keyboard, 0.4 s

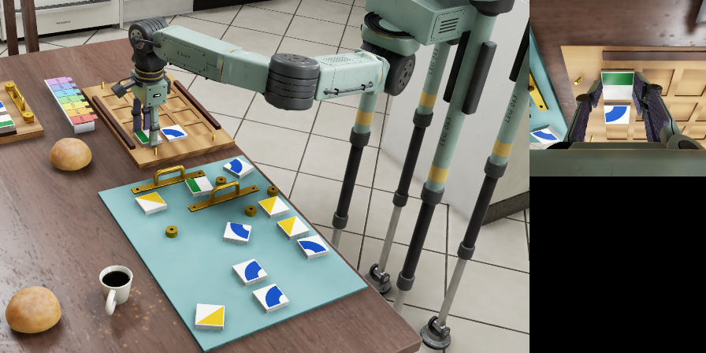R -168 944 1435, 0 100 0, -53 0 85, 49. Base. Camera 986, 7 59 81, 99 -11 0

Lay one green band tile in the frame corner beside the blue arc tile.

> f4 x6
